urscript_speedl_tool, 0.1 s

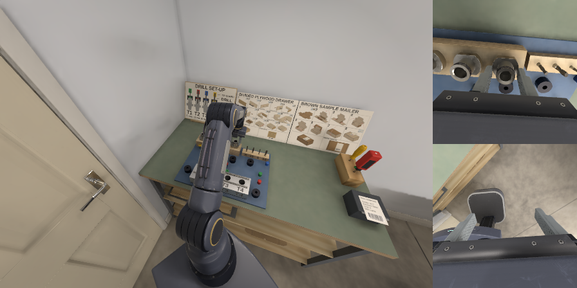R 502 401 -57, 0 100 0, 59 0 -80, 110. L 120 646 663, 0 100 0, 95 0 -32, 46. Base. Head 54 45. Camera 1597, 0 71 71, 100 0 0

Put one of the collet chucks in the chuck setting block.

speedl(in_tool([0.000, 0.000, 0.000, 0.00, 0.00, 0.00]), a=5) # right
rq_move(0) # right
speedl(in_tool([0.000, 0.000, 0.000, 0.00, 0.00, 0.00]), a=5) # left
rq_move(242) # left
set_base([0.000, 0.000, 0.00])
set_head([0.00, 0.00])
